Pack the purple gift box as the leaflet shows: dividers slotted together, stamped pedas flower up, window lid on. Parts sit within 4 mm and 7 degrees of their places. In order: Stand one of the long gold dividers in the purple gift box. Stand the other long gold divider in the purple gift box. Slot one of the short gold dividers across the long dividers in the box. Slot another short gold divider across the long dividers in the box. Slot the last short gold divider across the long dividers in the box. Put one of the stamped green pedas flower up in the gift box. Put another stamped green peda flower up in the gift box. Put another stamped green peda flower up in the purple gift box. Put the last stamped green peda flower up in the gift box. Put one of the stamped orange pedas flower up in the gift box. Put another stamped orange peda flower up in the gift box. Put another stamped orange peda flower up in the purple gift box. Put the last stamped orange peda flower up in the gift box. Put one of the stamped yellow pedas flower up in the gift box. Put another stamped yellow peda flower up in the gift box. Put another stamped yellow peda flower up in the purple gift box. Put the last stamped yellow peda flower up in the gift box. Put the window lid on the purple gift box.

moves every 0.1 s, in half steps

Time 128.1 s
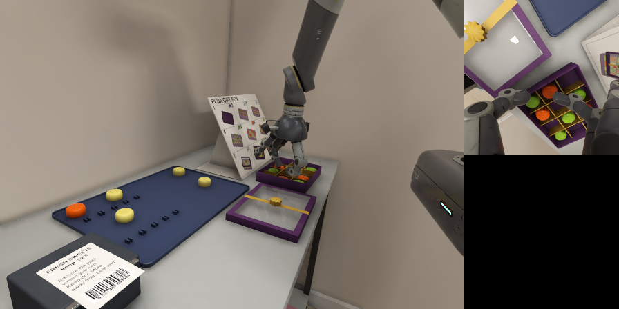C517 R545567440498600504458495590039t500468658i530624657m500530660r470625657e555423374

R484500424497464499500
R477500429497464499500
R473500434500464500500e504484466
R465500437500464500500e500486467
R458500437499464498500
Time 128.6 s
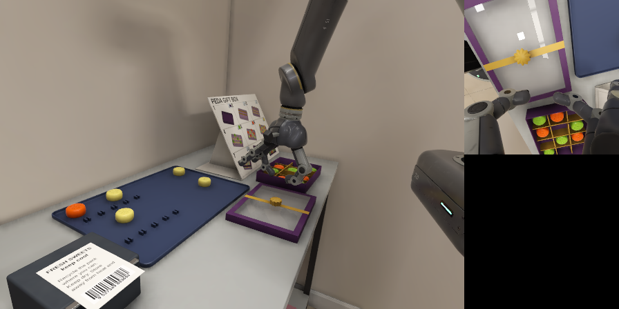C517 R537567421497600504429495570039t500468658i530624657m500530660r470625657e558417365

R453500443499464498500
R447500444498464501500
R438500450498464501500
R433500453500464500500
R425500456500464500500
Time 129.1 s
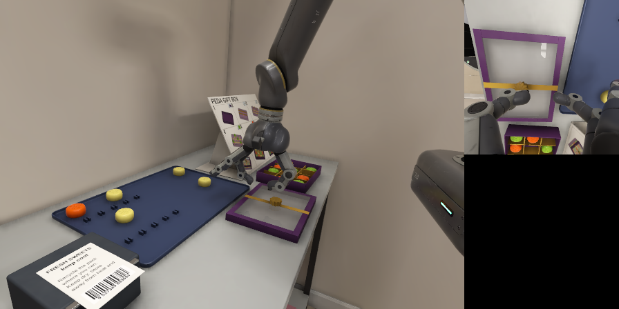C517 R520567406496600502409496541039t500468658i530624657m500530660r470625657e555416359

R419498457499464503500
R413500462499464503500
R409500467500464500500
R401500469500464500500
R398500472498466501500
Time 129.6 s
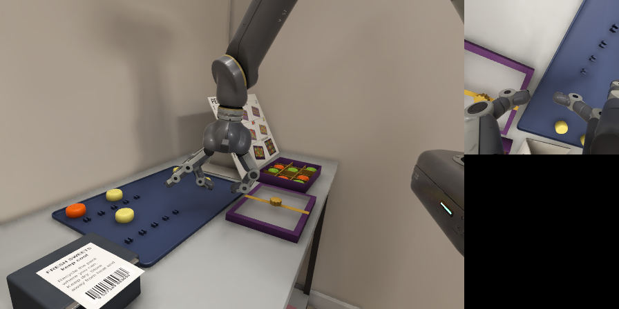C517 R494567397495600500400495507039t500468658i530624657m500530660r470625657e547421356

R398500476499468503500
R397500482501468502500
R395500483501468502500
R394500484499470503500
R395498486499470503500e455546501
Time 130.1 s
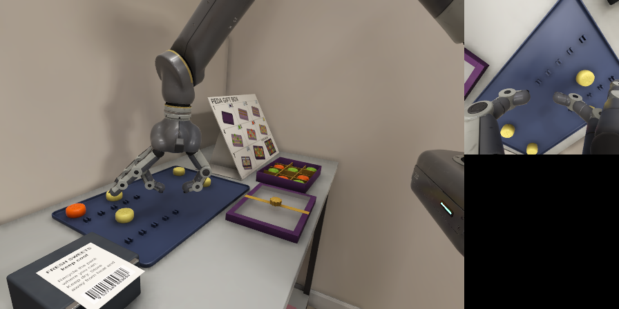C517 R465567392495600499403495477039t500468658i530624657m500530660r470625657e535431356

R395498486499470503500e452552500
R394500484499470503500
R395502486501470502500
R396502487501470502500
R396502484499470503500
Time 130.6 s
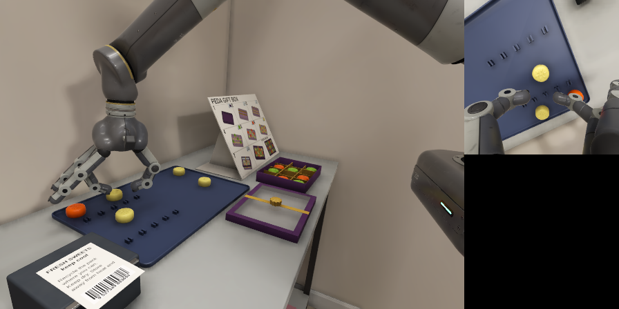C517 R436567388496600497414495450039t500468658i530624657m500530660r470625657e521449357

R409502488499474503500
R420504491499478503500
R428506492499480503500
R438512493499484503500
R448516494499486503500
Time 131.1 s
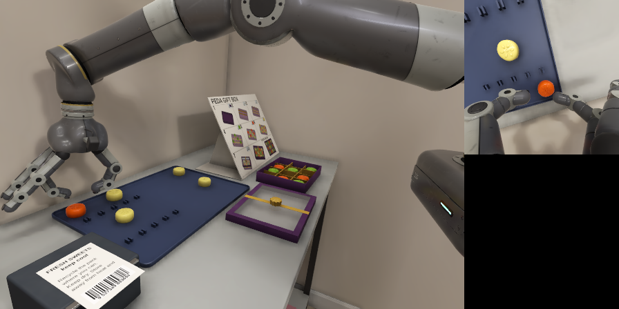C517 R416569385496600495425494434039t500468658i530624657m500530660r470625657e511474359

R469510496
R488504500501498502500
hold
hold
R499516498501498502500t500502500m500499500
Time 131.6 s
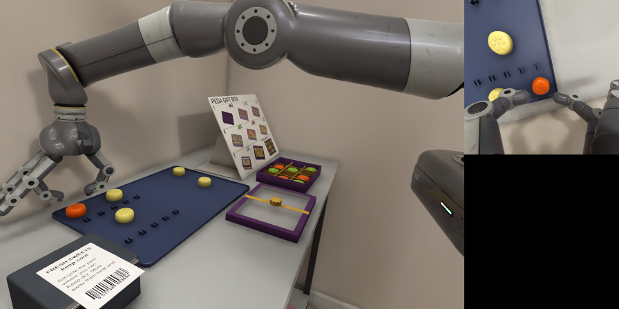C517 R413570385496600496427494432039t500468658i530624657m500530660r470625657e509482359

R499532498501496502500t500506500m500495500
R500538500t500506500
R498532501m500495500
R500518500t500503500m500495500
Rt500498500m500499500
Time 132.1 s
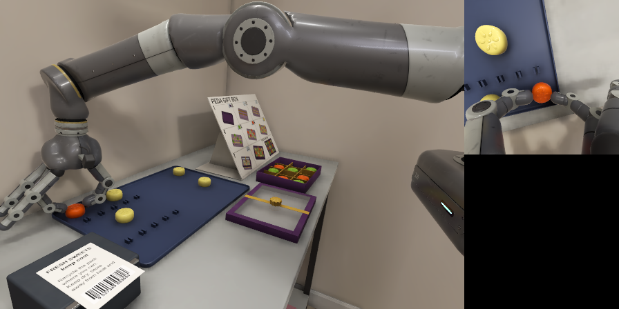C517 R413578384495600496428494431030t500473658i530624657m500526661r470625657e509486360

Rt500500499i500498501m500496498r500498502
Rt500501498i500494505m500493497r500493506
R501502502i500493506m500495498
Rt500503499i500492506m500494498r500492506
R501498502i500492506r500492506
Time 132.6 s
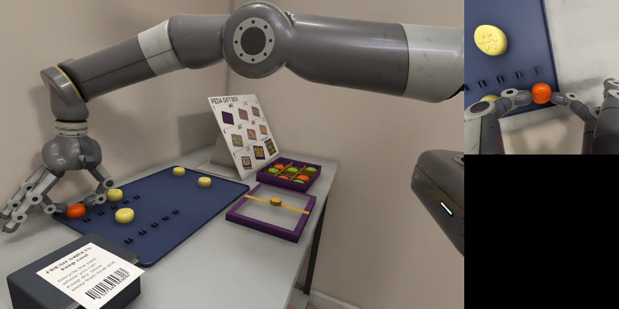C517 R413578385495600496428494431030t500472657i530616664m500525660r470616664e509486360

R509476503i500492506m500495498r500492506
R520452506500502500500t500502499i500492505r500492505
R538446511498506501500i500493504m500496499r500493504
R556458516500508500500i500496502m500497499
R568468520499508498500
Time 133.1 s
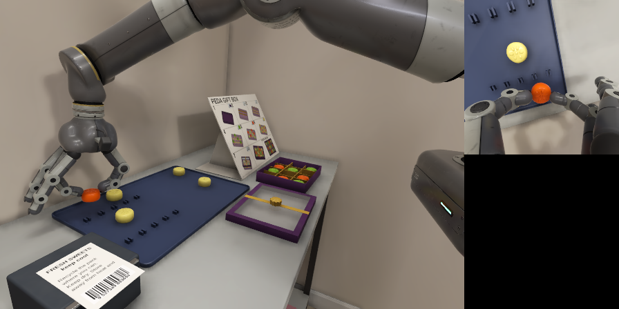C517 R423567388495600496425493434030t500472658i530606670m500525660r470606670e514466360

R584474522499510498500i500501500r500501500
R596484526499512498500i500502499r500502499
R601490529499514498500i500502499
R601496527501514497500r500501499e546432501
R601500527501514497500i500502499r500502499e545440499
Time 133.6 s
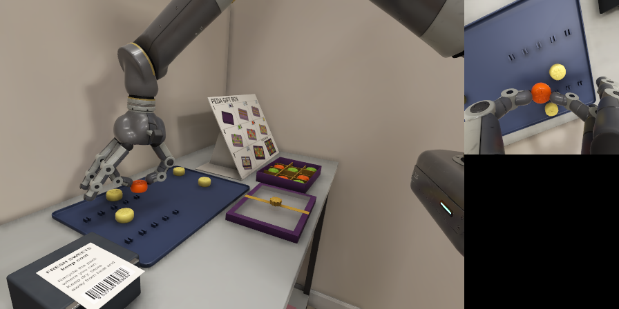C517 R450564395494600497418493444030t500472658i530608670m500525660r470608669e527442361

R601500527499514498500e545446504
R601500529499514498500i500501499
R601500529501514497500
R601500529501512497500
R599498531499512498500
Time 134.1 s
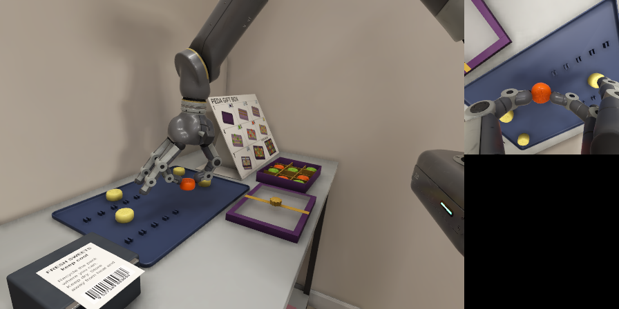C517 R478564402494600497411493454030t500472658i530609668m500525660r470610669e540429363

R599500533499514498500
R598500536499516498500
R596500540500516500500
R595500543500516500500
R595500545501516497500
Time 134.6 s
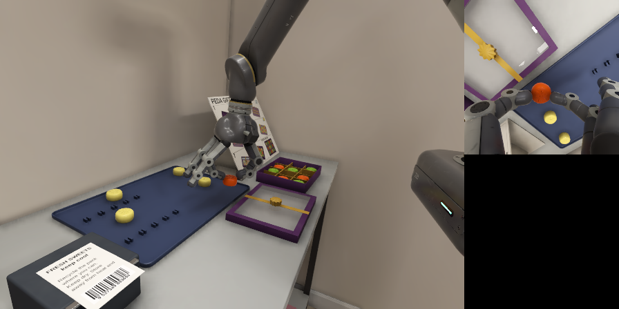C517 R505564413493600498405493468030t500472658i530609668m500525660r470610669e553421368

R591500548501516497500
R587500553499516498500
R588500557499516498500
R586500561499518498500
R582500566500518500500
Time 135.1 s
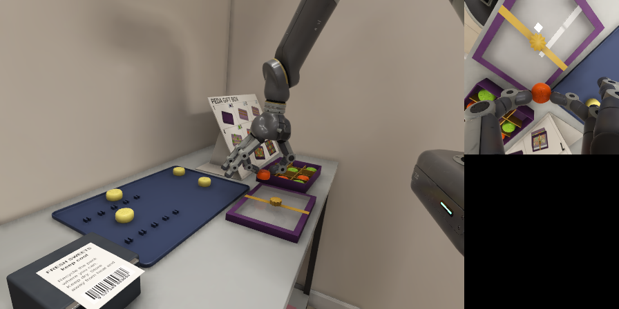C517 R529564428494600499401493484030t500472658i530609668m500525660r470610669e563418375

R576498572502518499500
R571500575501520497500e515510531
R566500579499520498500e511516536
R562500584500520500500e512518540
R560500587502520499500e511522543
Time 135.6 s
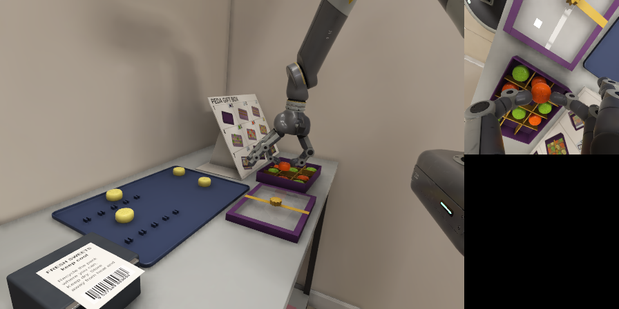C517 R548564450494600500400494503030t500472658i530609668m500525660r470610669e569422385

R555500588502520499500e512526544
R553502587500520500500e514530546
R554502589501520502500e512534547
R554504589503518501500
R552506583502518499500
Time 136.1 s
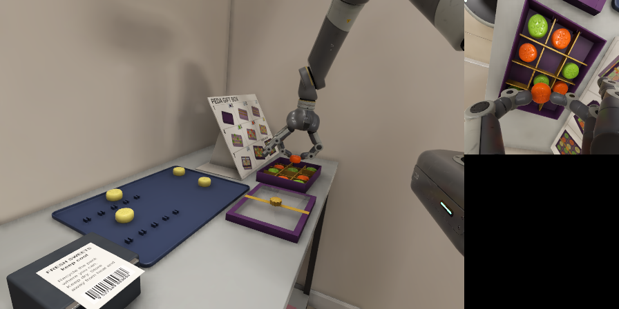C517 R563565475494600501402494521030t500472658i530609668m500525660r470610669e572431398

R542510568502516499500
R529512548503510501500
R513506523
R503502505500502500500
hold
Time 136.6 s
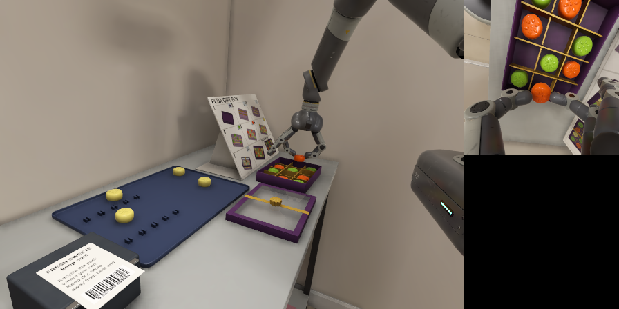C517 R569567483494600501404494528030t500472658i530609668m500525660r470610669e574437405

hold
hold
R500506500503504501500
R498514501501508502500
R500520500500508500500
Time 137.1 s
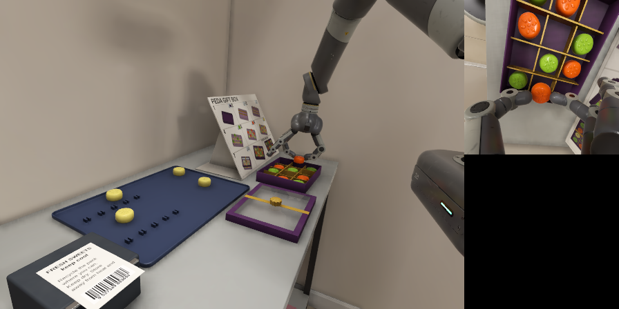C517 R569569483494600502405494532030t500472658i530609668m500525660r470610669e574438405

R500524500500508500500
R499526498
R500522500t500501499i500501500m500498499r500500499
R500514500t500501500i500501500m500499500r500500499
Rt500499500i500499500m500501500r500501500
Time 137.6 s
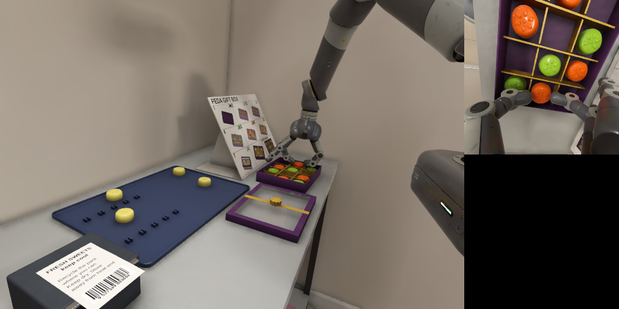C517 R568575483494600502406494534030t500471658i530611668m500525660r470609668e573441407

R500500500t500498500m500502500r500501500
R500500500m500503500
Ri500508495r500505496
Ri500510493r500510492
R498496497i500511492r500511491
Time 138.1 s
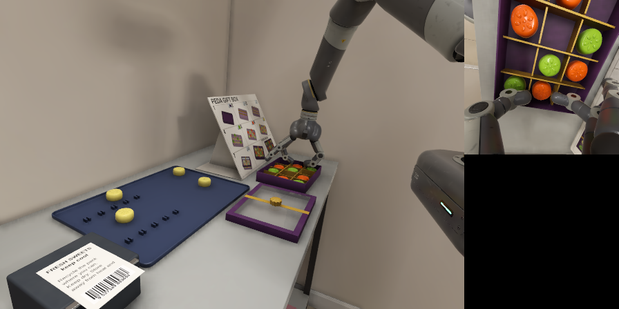C517 R568575483494600502406494534035t500470657i530616664m500528660r470617663e573441407

R497476485500496500500i500509493r500509493
R495458467500492500500t500498501m500503500
R490460437500484500500r500503498
R485474412499478498500t500498500i500501499r500501499
R483486401499476498500
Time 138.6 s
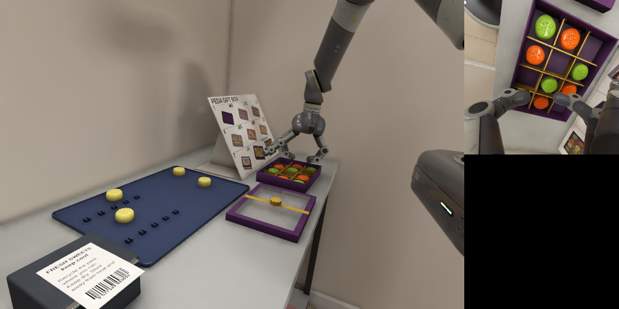C517 R566567468494600502402494521039t500468658i530624658m500530660r470623658e574430398

R476494401499474498500
R458498408499476498500r500502498
R440500420499476498500e474478457
R424500435498476497500
R411500448496478498500r500503497
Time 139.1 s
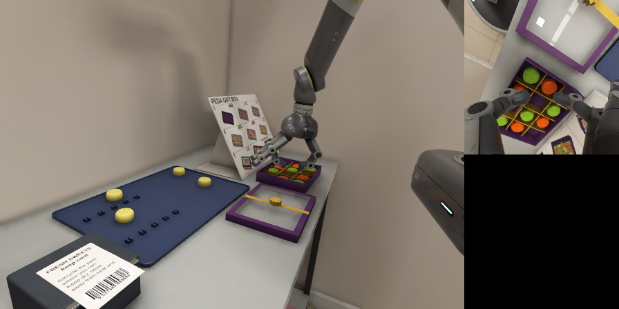C517 R550566446495600501400495498040t500467658i530624657m500530661r470623659e570421385

R404500463497480499500
R400500472500482500500
R399500481500484500500
R399500485500486500500
R398500491500486500500
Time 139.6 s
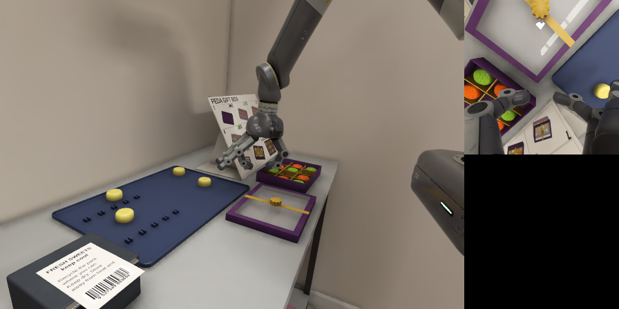C517 R522566440496600499402496482040t500467658i530624657m500530661r470622659e559424381

R397500493500486500500
R396502492500488500500
R397502493500488500500
R397504493500486500500
R402508493501486502500
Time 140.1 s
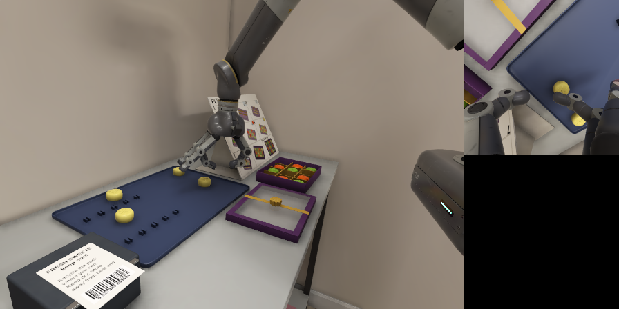C517 R494567438497600498405497469040t500467658i530624657m500530661r470622659e546433381

R419514493501490502500
R443518497501492502500
R471512500
R490504499
hold
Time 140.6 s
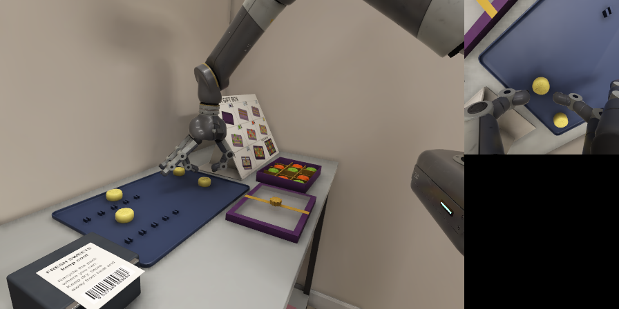C517 R483570437497600499406497465040t500467658i530624657m500530661r470622659e539440381

hold
R501518502t500501500m500499499r500502498e491510501
R501534502500502500500t500503499i500498502m500496498r500501499
R500536500t500504501i500500499m500496500r500502498
R500528500t500505500i500500499m500496500r500503497
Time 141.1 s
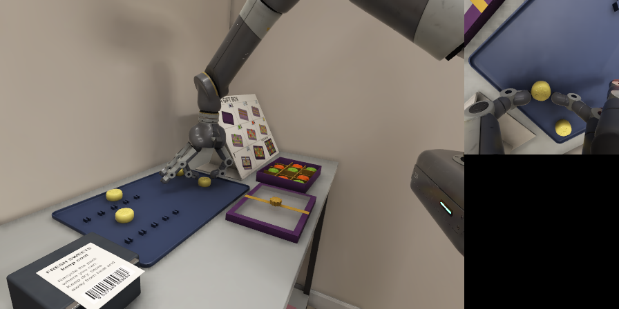C517 R483576437497600499406497466034t500470658i530623658m500527660r470621660e537443382

R502518499m500496501
Rt500503500m500495500
R500502500t500498500i500501500m500499500
Rt500500499i500500501m500497498r500502498
Rt500501499i500496504m500496498r500498501
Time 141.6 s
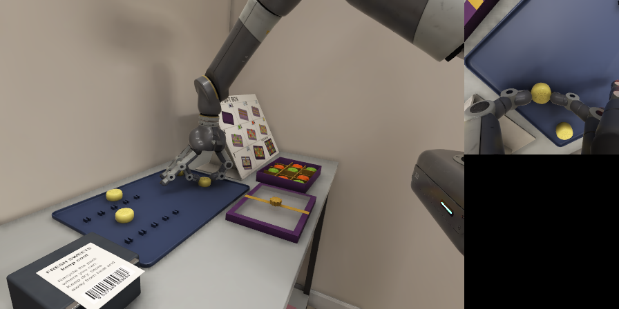C517 R483578437496600499406496465031t500471657i530625657m500525659r470620661e537445383

Rt500503499i500493506m500495499r500496503
R502496499i500493506r500496503
R506476501i500492506r500498501
R511452505498500501500t500502499i500492506m500496498
R532434512498498501500i500492506m500497498
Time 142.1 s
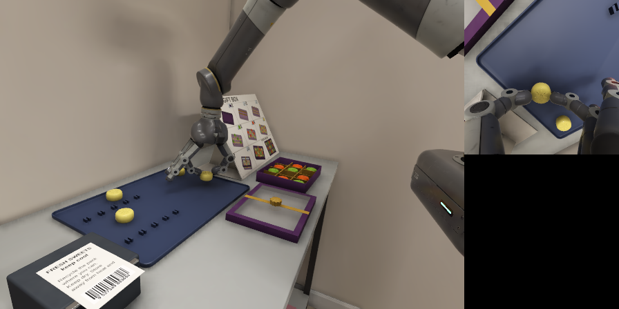C517 R485571438496600499406496465031t500471658i530613666m500525660r470608670e539441382

R558434519499496503500i500492505
R576450529498494504500i500496503m500497499r500506496
R586468532496492505500i500498501r500507495
R591484533496492505500
R594492534498492504500i500500499
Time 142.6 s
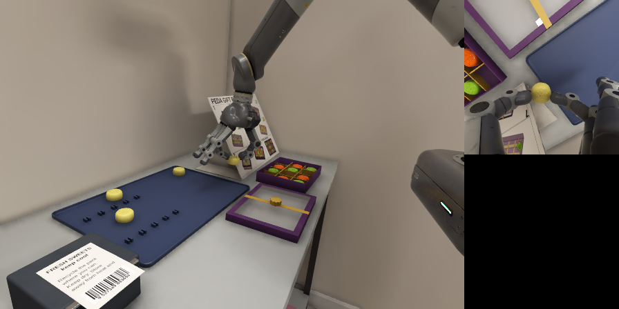C517 R507561446492600497409491459031t500471658i530608670m500525660r470612668e555429385

R594498534498492504500i500501499r500504497
R594502534496494505500
R594508534496494505500i500502499
R590514532498494504500t500502500e542502527
R569522524497494502500
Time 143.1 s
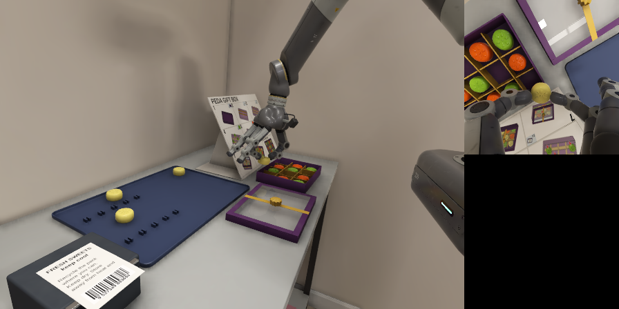C517 R533563455487599494413486454031t500471658i530610668m500525660r470614666e569427392

R543528515
R520520508
R507506503
hold
hold
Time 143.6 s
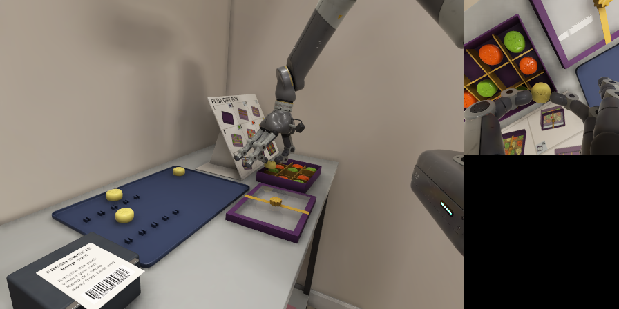C517 R537566456487599493413485453030t500471658i530610668m500525660r470614666e572429395

R498516501501500502500
R497532499
R497536499
R498530501t500501499m500498499
R500518500m500499500r500501500
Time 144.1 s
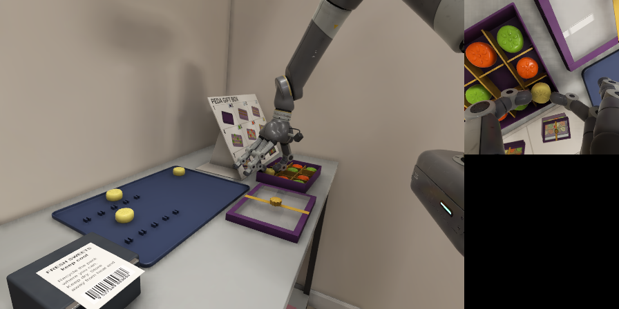C517 R536574456487599493413485453030t500471658i530610668m500525660r470614666e571432399

Rt500499500m500501500
R502500499t500498500m500502500
Rr500500501
R500500500500498500500t500499500i500507495m500502500r500505496
Ri500511492m500502500r500507494
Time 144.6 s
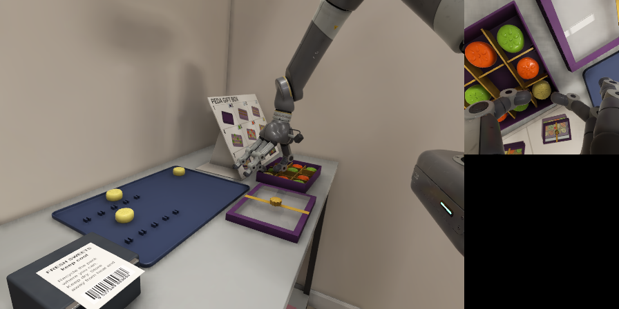C517 R536574456487599493414485452034t500470658i530613666m500527660r470616664e571433399

Ri500511491
R498496497i500508494r500505496
R484478487500502500500i500505496r500505496
R468462473502504499500t500498500m500503500r500505496
R444462455502504499500r500505495
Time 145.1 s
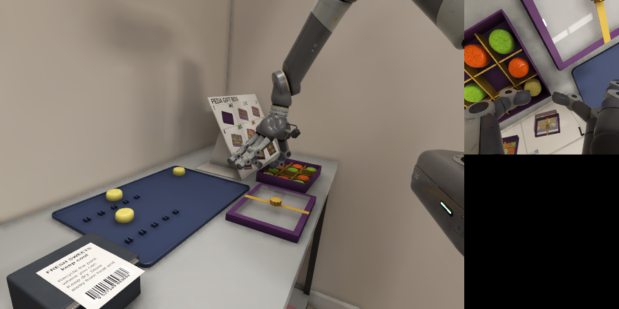C517 R531569452487599494413486454037t500469658i530623659m500529660r470621660e570430395

R424474440501506497500i500502498m500502500r500504496
R416486433499506496500
R414492432501506497500r500505496
R416496431501508497500
R414498432501508497500e448500453
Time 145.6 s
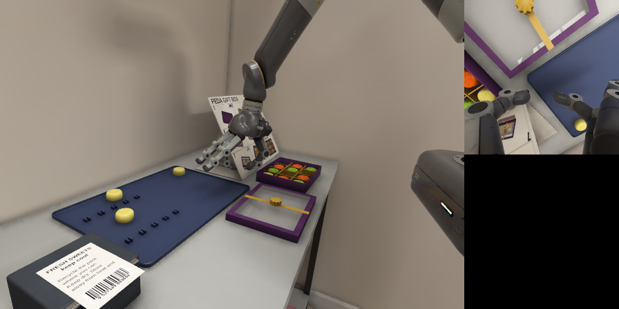C517 R508565434489599495409488460039t500468658i530623659m500530660r470624657e559426383

R413500433501506497500r500501499
R414500432502506496500
R416500431502506499500
R414498432502506499500
R416500433501508497500
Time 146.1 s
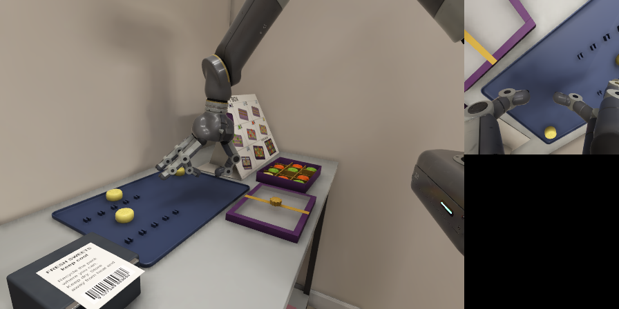C517 R484565415492600497406491466040t500468658i530623659m500530660r470625657e545428371

R414500432501508497500
R414500432501506497500
R414498432501506497500
R414502432502506499500
R414504432502506499500
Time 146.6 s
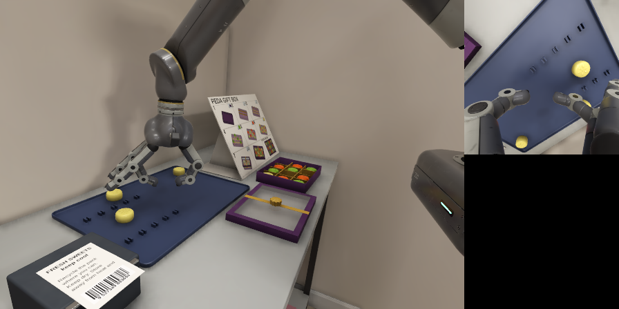C517 R460566396495600499404495472040t500468658i530623659m500530660r470625657e532435359

R416504431501506497500
R419508436501506497500e455544458
R434518447500506500500
R453522461500504500500
R476514482
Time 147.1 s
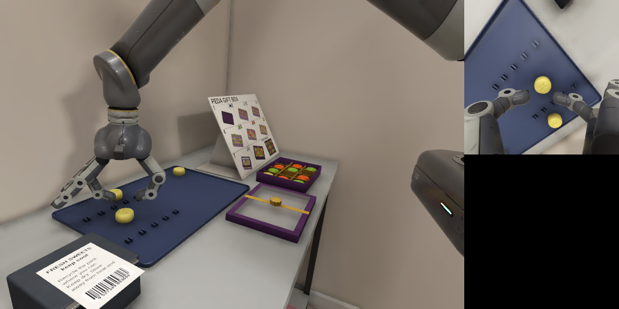C517 R443570382498600499403497477040t500468658i530623659m500530660r470625657e521446350

hold
R500500500499500503500
hold
hold
R501516502500506500500t500501500i500502498m500499500
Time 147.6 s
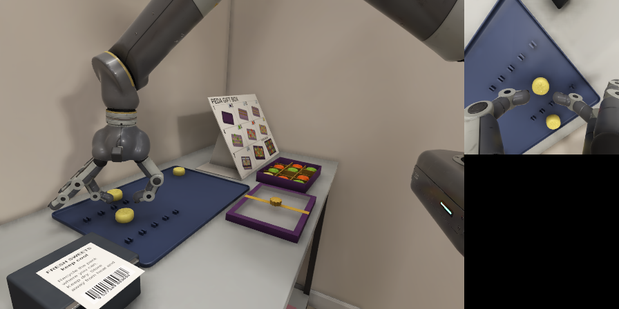C517 R442570382496600499403496478040t500468658i530623659m500530660r470625657e521447350

R501532502500510500500t500503499i500500499m500496498r500498502
R501538502500508500500t500504500i500502498m500496500r500500499
R500532500t500505500m500495500
R500518500m500496501r500501499
Rt500503500m500495500
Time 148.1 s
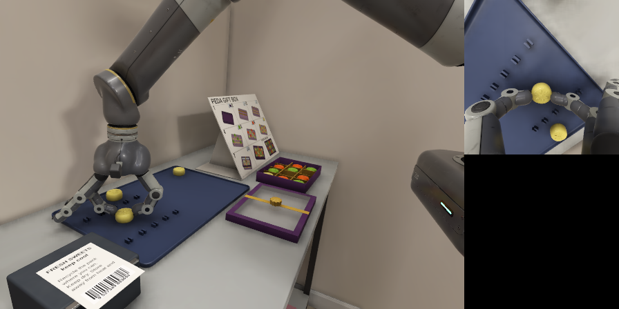C517 R442578382497600499402496483031t500472658i530621660m500525660r470621660e518451350

Rt500499500m500499500
Rt500501499i500501499m500496498r500501499
Ri500497503m500495497r500495504
Rt500502499i500495504m500496498r500493505
R501496502t500503499i500494504m500494498r500494505
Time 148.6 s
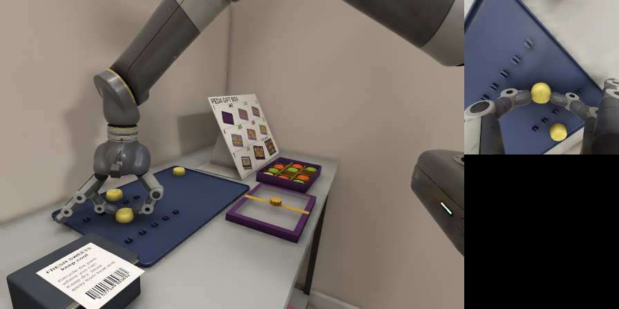C517 R442578382497600499402496482030t500471658i530617664m500525660r470614666e518451350

R505472504i500495504m500495499r500497502
R514446510i500493505m500496499
R538432525i500494504
R560436544500498500500t500502499i500498501r500498501
R576452558i500499500m500497499r500497502
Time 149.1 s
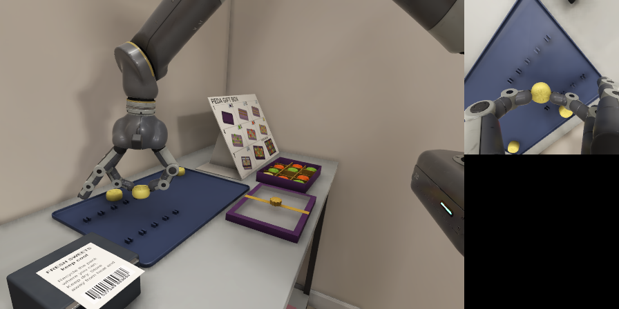C517 R452563389496600500402496482030t500471658i530610669m500524660r470611667e526440352

R585472559i500499500
R588486562i500498501r500498501
R589494563501498497500e537470524
R589498563e535474525
R588500562i500501499e536476529
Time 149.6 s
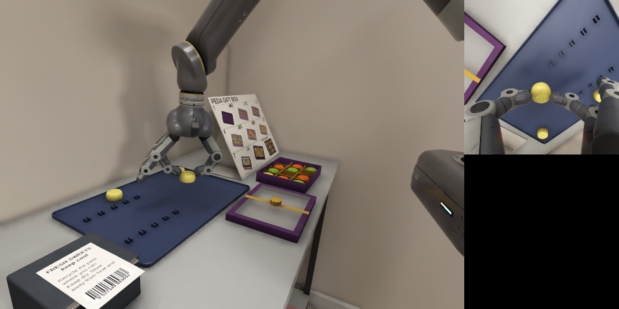C517 R477560406496600500402496480030t500471658i530608669m500524660r470609669e538429359

R588498562e537480531
R589500563499498498500r500501499e537482531
R589500563
R588500562
R589500563
